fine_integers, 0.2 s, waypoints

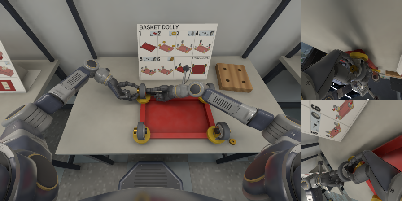R 493 10 87, 0 100 0, 46 0 -89, 18, tips 13 30 124, 23 62 125, 5 63 125, -10 43 56, -22 42 51. L 492 72 86, 0 -100 0, 58 0 82, 21, tips 16 -29 124, 23 -65 125, 6 -65 125, -10 -40 64, -21 -40 58. Base. Head 0 57. Camera 104 0 599, 54 0 -84, 0 -100 0
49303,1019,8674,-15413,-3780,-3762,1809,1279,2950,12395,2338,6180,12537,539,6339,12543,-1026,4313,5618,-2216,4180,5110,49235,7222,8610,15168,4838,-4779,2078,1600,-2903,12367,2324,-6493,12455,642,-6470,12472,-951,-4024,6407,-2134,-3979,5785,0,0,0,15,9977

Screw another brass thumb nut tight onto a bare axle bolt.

49258,1070,8609,-15740,-564,-531,393,1422,4521,11919,2248,5325,12302,574,5383,12168,-965,4185,5623,-2133,4086,5106,49152,7290,8559,15645,1637,-1578,578,1533,-3830,12172,2287,-6072,12318,644,-5929,12253,-951,-4024,6107,-2115,-3918,5634,-2,-29,-3,45,9885
